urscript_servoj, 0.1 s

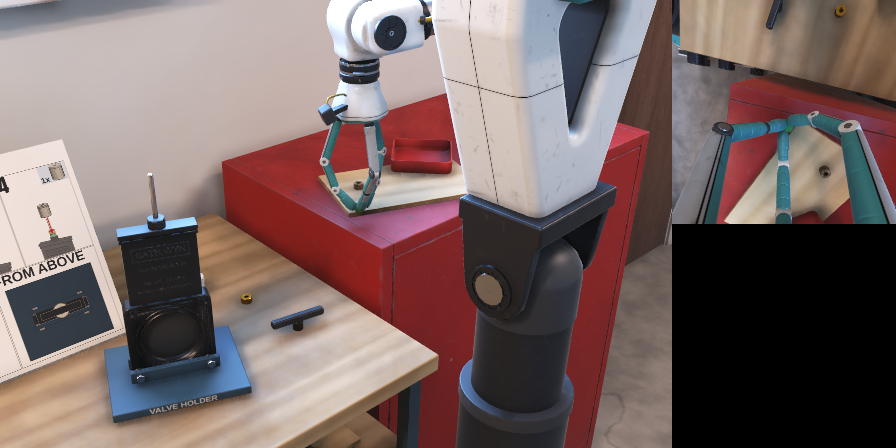R joints 62 55 -85 125 68 -85 90, 441 -203 134, -3 1 -100, 94 -35 -3, 5, tips 0 -2 198, 11 6 199, -11 5 199. Torso joints 499. Camera -363 602 691, 65 -61 -46, -69 -73 -1
servoj([1.0837, 0.9685, -1.4848, 2.1874, 1.1876, -1.4754, 1.5775])
rq_move(247)
set_thumb([0.000, -0.002, 0.198])
set_index([0.011, 0.006, 0.199])
set_middle([-0.011, 0.005, 0.199])
set_torso([0.499])

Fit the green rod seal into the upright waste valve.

servoj([1.1128, 0.9592, -1.4475, 2.0899, 1.3530, -1.4947, 1.4715])
rq_move(255)
set_thumb([0.000, 0.003, 0.196])
set_index([0.001, 0.001, 0.195])
set_middle([-0.002, 0.001, 0.195])
